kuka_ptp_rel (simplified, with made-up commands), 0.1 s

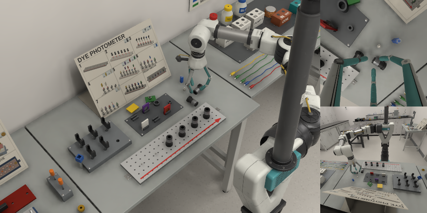R joints 96 50 -92 77 -90 88 -74, 628 -285 42, -1 0 -100, 20 -98 0, 42, tips 0 -28 199, 24 14 199, -23 13 199. Torso joints 267. Base. Camera -278 704 1406, 51 -43 -75, -65 -76 0

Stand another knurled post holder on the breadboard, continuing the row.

PTP_REL {A1 -0.50, A2 -0.05, A3 -0.08, A4 -0.05, A5 -0.21, A6 -0.52, A7 0.02}
GRIP(30.6)
SET_thumb({thumb_x 0.0, thumb_y 1.1, thumb_z 0.2})
